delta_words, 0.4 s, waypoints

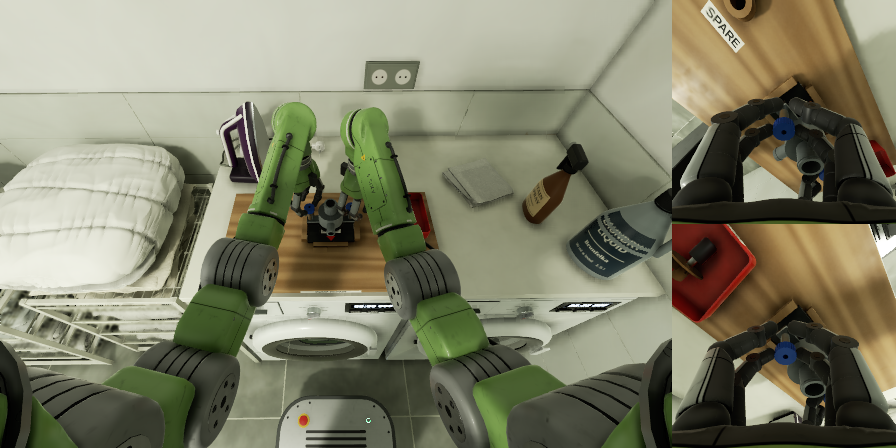R 56 612 483, 0 100 1, -62 0 -78, 10, tips 18 -14 145, 18 12 144, -18 21 147, -18 -19 147. L -85 611 500, 0 100 -1, 62 1 78, 5, tips 18 13 143, 18 -9 143, -18 -19 146, -18 20 146. Base. Head 0 54. Camera 739, 0 82 58, 100 0 0

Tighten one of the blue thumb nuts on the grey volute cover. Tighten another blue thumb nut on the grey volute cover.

R away 3 ccw 6 open 20t500491501i500511503m500502500r500495500 L left 1 near 2 ccw 6 open 24t500510503i500486504m500496501r500503501 B500500500
